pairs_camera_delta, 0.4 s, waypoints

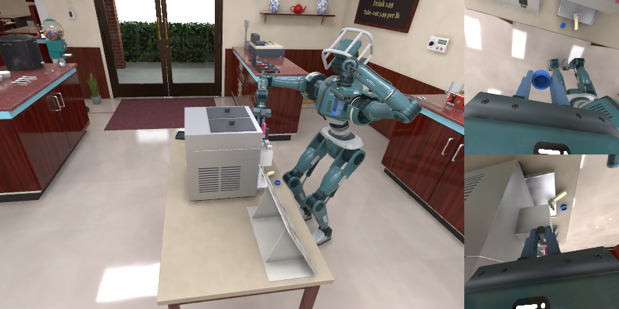R 164 -148 1566, -6 100 0, 98 6 21, 17. L 477 -200 1226, -9 85 52, -14 -52 84, 34. Base. Camera 944, 3 -85 -52

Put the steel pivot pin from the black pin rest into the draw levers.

R: position x=-5 y=-5 z=+11 rotation rx=-0.4 ry=+0.3 rz=+0.5 grip=-17 | L: position x=-1 y=+0 z=+0 grip=-33 | base forward=+0 left=+0 turn_left=+0.0
